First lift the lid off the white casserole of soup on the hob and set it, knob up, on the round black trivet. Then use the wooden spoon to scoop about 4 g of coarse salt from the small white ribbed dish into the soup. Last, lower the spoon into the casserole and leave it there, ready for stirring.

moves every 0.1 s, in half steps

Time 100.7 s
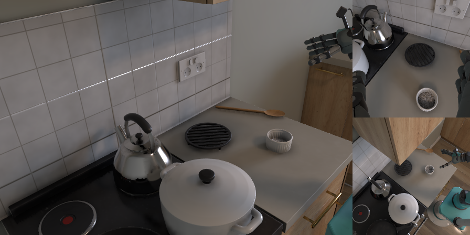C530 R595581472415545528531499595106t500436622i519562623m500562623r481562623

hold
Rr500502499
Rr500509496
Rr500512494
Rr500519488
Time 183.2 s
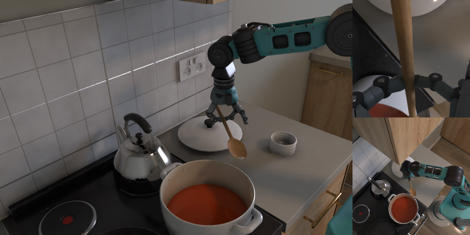C530 R528628461500600504598499518004t500487607i519573619m500507609r481565622

R468476442525504518500
R492468456533506524500
R510462461539508527500
R516462461540508528500
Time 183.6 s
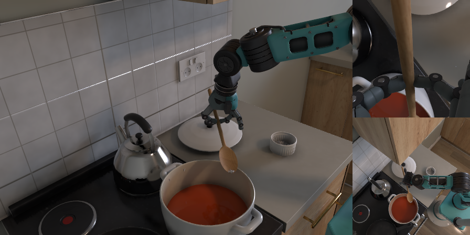C530 R524623452488597522598509516004t500487607i519573619m500507609r481565622

R520466457541508527500
R522470456541508527500
R522474450541510527500
R525476447540510526500
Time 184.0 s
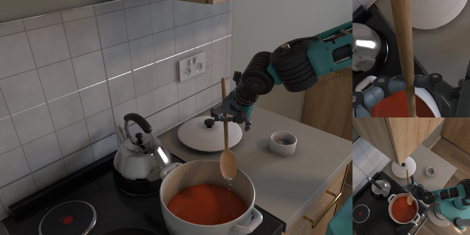C530 R528616443472582550596524514004t500487607i519573619m500507609r481565622

R522484447537508526500
R520488454534506523500
R516494464526504517500
R508498473517504509500
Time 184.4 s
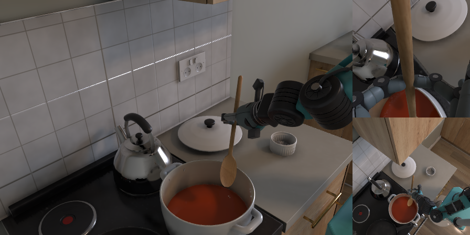C530 R533612432462559571591537518004t500487607i519573619m500507609r481565622

R489508483504502499500
R468520486493500487500
R450532487484498477500
R437542482481496471500
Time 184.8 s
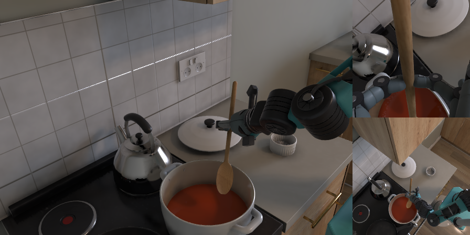C530 R529615429465561571593533517004t500487607i519573619m500507609r481565622

R431548479479494468500
R430552477479496468500
R430554477479496468500
R433558475477496469500
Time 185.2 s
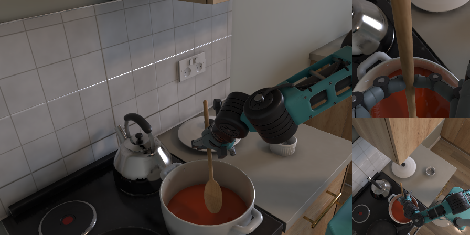C530 R513627424482579558598511516004t500487607i519573619m500507609r481565622

R447564475476496474500
R461572473474496481500
R481570474474498486500
R497564479473498492500
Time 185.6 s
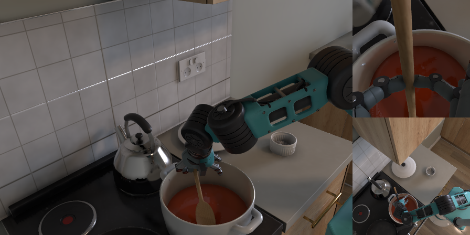C530 R505641418494590543598499518004t500487607i519573619m500507609r481565622

R502550485478500496500
R502534490485500498500
R500518494
R501506499
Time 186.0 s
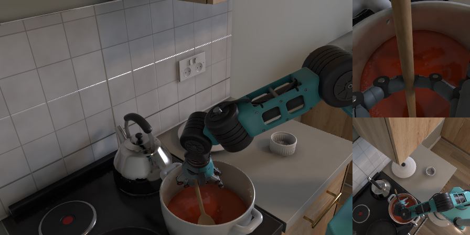C530 R505649415496594532598498519004t500487607i519573619m500507609r481565622

hold
hold
hold
hold
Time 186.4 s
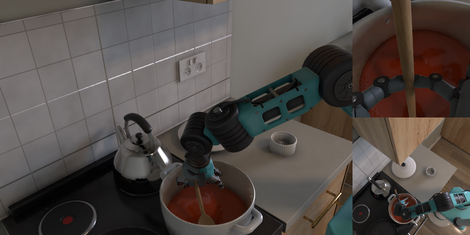C530 R505649415495595532598498519004t500487607i519573619m500507609r481565622

Rt500514491m500477481
Rt500507497i500501499m500488493
Rt500499500i500501500m500499500
Rm500499500
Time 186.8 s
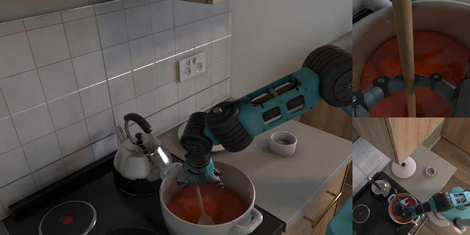C530 R505649415495595532598498519006t500487607i519572620m500508610r481565622

Ri500501499m500500499
Rt500499499
Rt500498499m500501498r500501499
Rt500494500i500502499m500506498r500505498
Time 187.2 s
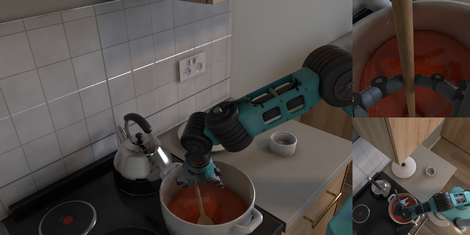C530 R505649415495595532598498519010t500485607i519572619m500509610r481565622

Rt500490501i500508495m500511499r500512494
Rt500493501i500510493r500512493
Rt500497501i500510493m500506501r500513491
Rt500501500i500507494m500502501r500510492
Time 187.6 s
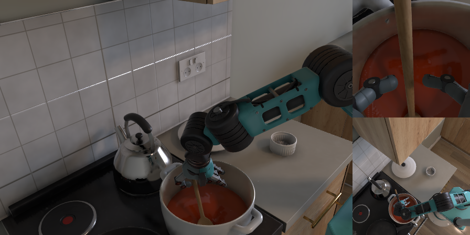C530 R505649415495595532598498519026t500478608i519581613m500519609r481577615

Rt500502500i500504497r500508494
Rt500502500i500503497r500505496
Ri500503497
hold
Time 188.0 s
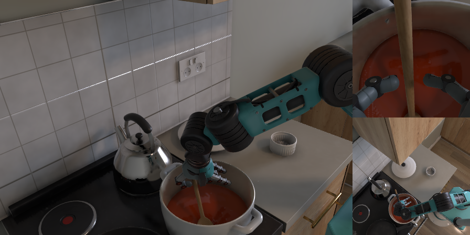C530 R505649415495595532598498519025t500479608i519585610m500519609r481586609

hold
R500484500497500503500t500497500m500502500
R500464500496500504500t500494500m500506500
R501440499494498508500t500490500m500509500
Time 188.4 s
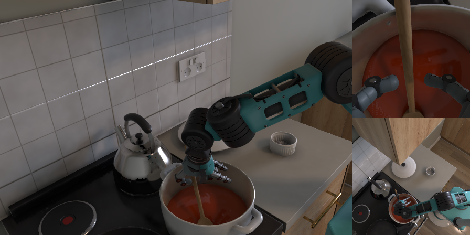C530 R505646415494595531598500519028t500478608i519586608m500521609r481586609

R504426496491498511500t500489502m500511502
R516416496488498517500t500488506m500512506
R526416498485496522500t500490506m500510506
R544420500482496525500
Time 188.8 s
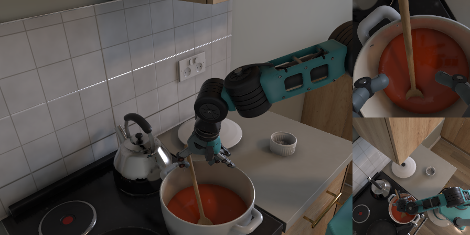C530 R507632415485596524597511520051t500467611i519586608m500533613r481586609

R555430501479496527500t500497502
R559438500479494527500
R555446501479494525500
R543458499484496518500
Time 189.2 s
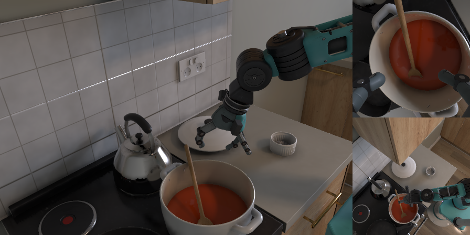C530 R518617414465593510592532521060t500462615i519586608m500537616r481586609

R528472501490498512500
R514486501t500499500
R506494500497500503500
hold
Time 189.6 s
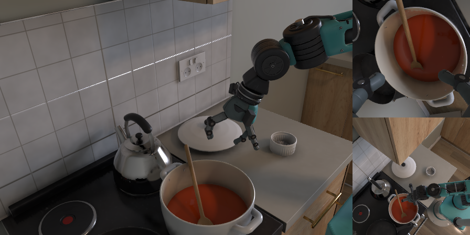C530 R523612414458591504589541519060t500462615i519586608m500537616r481586609

R500500500500500500500
hold
hold
hold
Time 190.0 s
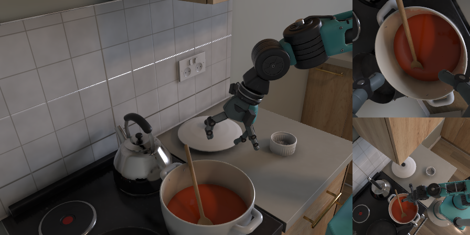C530 R523612414458591503589541519060t500462615i519586608m500537616r481586609

hold
hold
hold
hold
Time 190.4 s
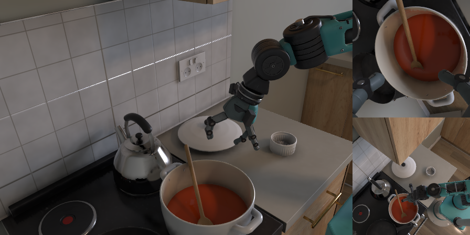C530 R523612414458591503589541519060t500462615i519586608m500537616r481586609

hold
hold
hold
hold
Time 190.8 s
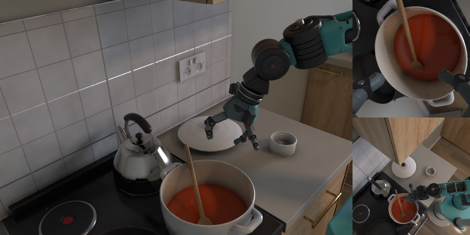C530 R523612414458591503589541519060t500462615i519586608m500537616r481586609

hold
hold
hold
hold
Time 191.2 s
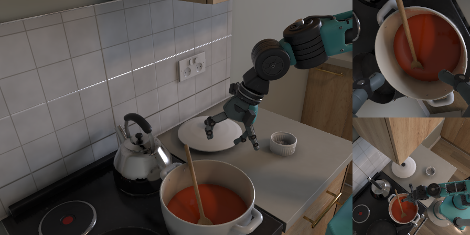C530 R523612414458591503589541519060t500462615i519586608m500537616r481586609

done
